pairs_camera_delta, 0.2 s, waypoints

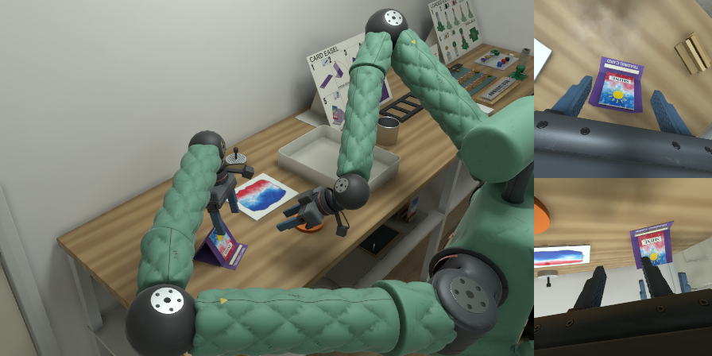R 48 110 1342, -74 37 56, -31 54 -78, 51. L -101 106 1308, 20 84 50, -32 54 -78, 84. Base. Camera 966, 1 -82 -58

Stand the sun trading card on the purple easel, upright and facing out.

R: position x=+0 y=+0 z=+0 | L: position x=+11 y=-25 z=-23 rotation rx=-0.1 ry=+0.1 rz=+0.0 | base forward=+0 left=+0 turn_left=+0.0
